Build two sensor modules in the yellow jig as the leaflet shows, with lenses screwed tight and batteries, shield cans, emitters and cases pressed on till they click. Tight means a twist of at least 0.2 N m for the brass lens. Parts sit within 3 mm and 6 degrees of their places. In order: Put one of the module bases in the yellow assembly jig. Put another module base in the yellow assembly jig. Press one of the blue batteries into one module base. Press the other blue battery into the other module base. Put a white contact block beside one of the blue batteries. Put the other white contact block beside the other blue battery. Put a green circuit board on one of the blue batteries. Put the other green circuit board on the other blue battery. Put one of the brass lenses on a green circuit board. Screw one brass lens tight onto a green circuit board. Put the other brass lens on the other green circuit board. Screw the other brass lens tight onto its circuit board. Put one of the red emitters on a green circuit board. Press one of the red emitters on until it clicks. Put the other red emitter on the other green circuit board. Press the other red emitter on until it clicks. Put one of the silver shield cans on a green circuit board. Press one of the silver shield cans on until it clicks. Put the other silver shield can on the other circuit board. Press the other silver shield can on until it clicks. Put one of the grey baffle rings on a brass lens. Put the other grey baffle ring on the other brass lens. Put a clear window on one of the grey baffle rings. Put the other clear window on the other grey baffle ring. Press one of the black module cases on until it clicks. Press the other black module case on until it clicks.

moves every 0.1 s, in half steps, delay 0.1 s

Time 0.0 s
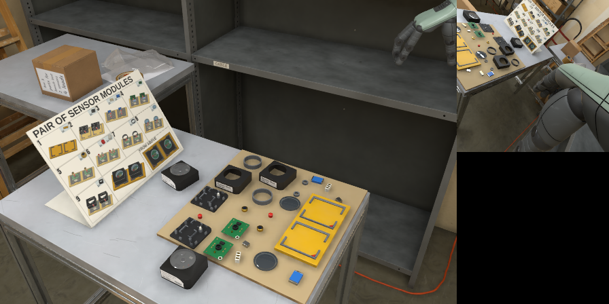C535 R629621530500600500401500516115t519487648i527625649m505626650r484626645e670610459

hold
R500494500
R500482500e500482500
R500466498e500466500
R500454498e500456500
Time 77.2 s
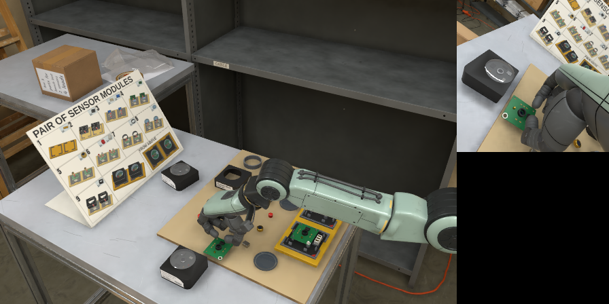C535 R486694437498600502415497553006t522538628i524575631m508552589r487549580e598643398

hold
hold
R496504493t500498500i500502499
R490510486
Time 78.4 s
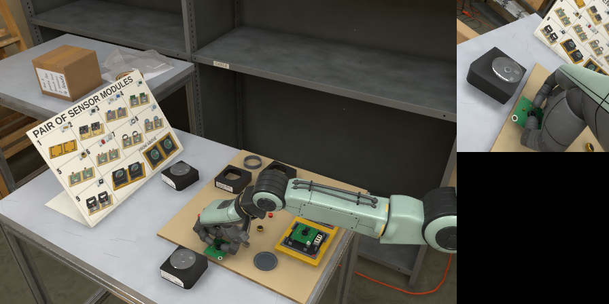C535 R485699435497600502415497553009t522537628i524577630m508552590r487549580e597643398

Rt500505500i500496500
hold
Rt500503500i500496500
Ri500496500
Rt500501500
Rt500498500i500499500
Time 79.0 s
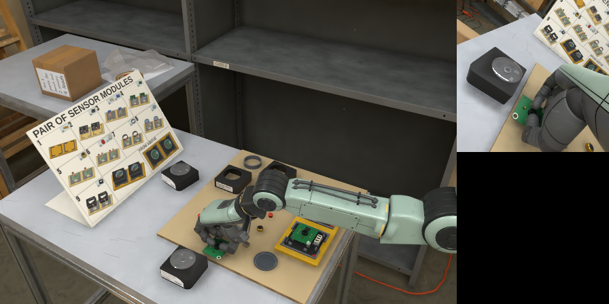C535 R485699435497600502415496553002t522541628i524572630m508552590r487549580e597643398

Rt500501499i500498499m500500498r500500498
Rm500500496r500500496
Rt501504499i501496499
Rm500500496r500500496
Rm500500496
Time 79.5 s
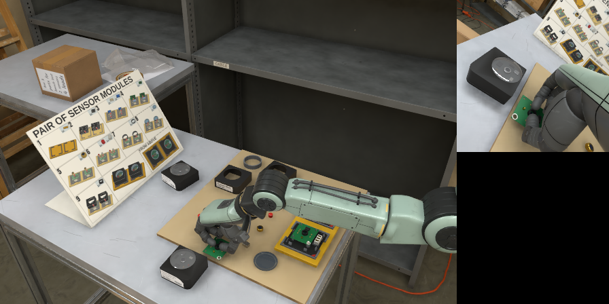C535 R485699435497600502415496553001t522541628i524570630m508552586r487549576e597643398

Rr500501497
Ri500496498m500500498
hold
R504492501
R512482505
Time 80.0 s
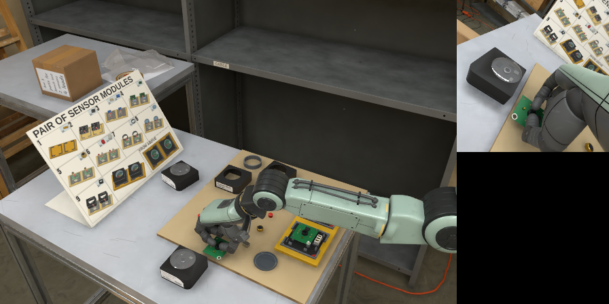C535 R485699435497600502415496553001t522541628i524570630m508552582r487550573e597643398

R530466515t500504498m500501499
R554456526t500505498i501495498m500501498r500501498
R576464535
R590480540t500506497i501494497m500500497r500501497
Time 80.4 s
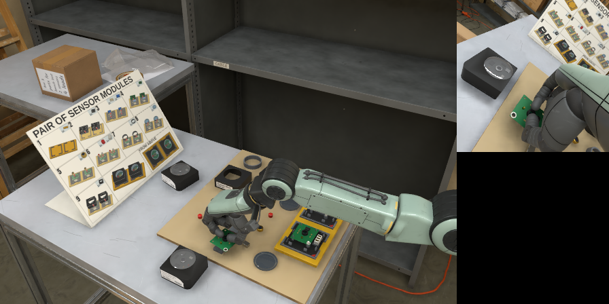C535 R491692439497600502415496553001t522541629i524570630m508553581r486550572e603645398

R595494545
R595500545m500501497r500501498
R595500545
R595500545
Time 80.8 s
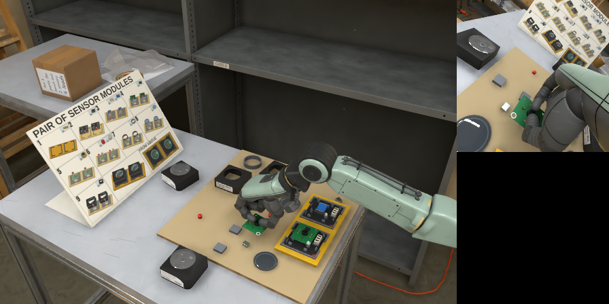C535 R512690448496600502415496553001t522541629i524570631m508553578r486551569e618649396

R595500543
R595502543
R595502545
R593500543
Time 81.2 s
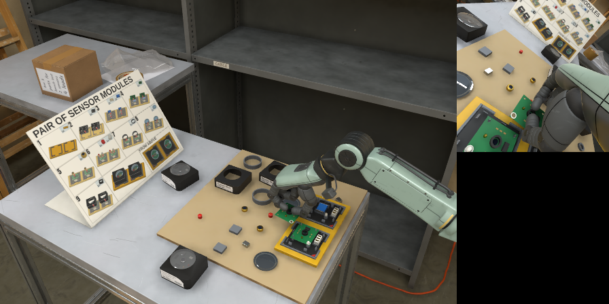C535 R533690457496600502415496553002t522541629i524570631m508554576r486552568e629651391

R581500538
R563504530
R537508518
R516512508
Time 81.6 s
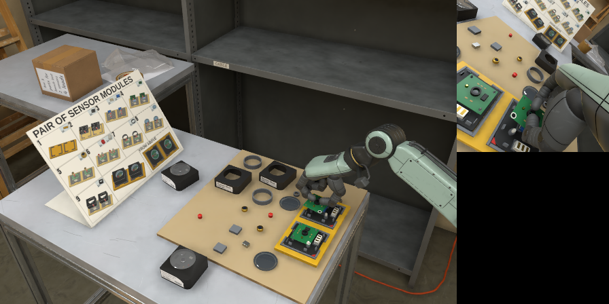C535 R551690465496600502415496553002t522541629i524570631m508554576r486552568e635652387

Rt501506498i501495498m500500499r500500499
Rt500504499i500497499
Rt500503499m500499502r500499501
Rm500499503r500499503
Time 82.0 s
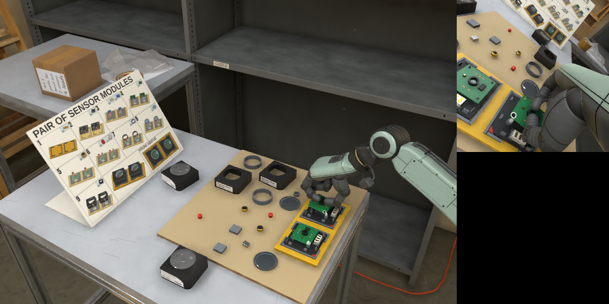C535 R553692466497600502415497553002t522541629i524570631m508554576r486552568e636652387

R500500500m500499504
R502504501500488500500
R502508501500478500500
R502510500500484500500r500500501
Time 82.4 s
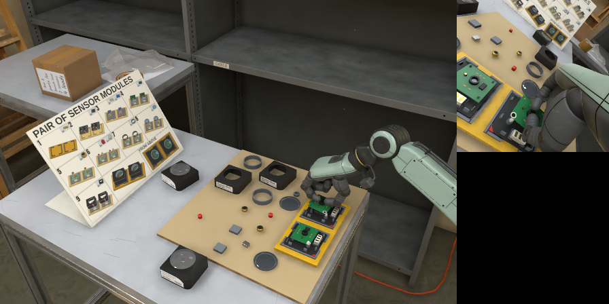C535 R554692466497600502412497548001t522541629i524570631m508553580r486551571e635652388

R500510500t501504498i501496498
R500510500m500500499r500500499
R500508500m500500498
R500506500t500504498r500500498
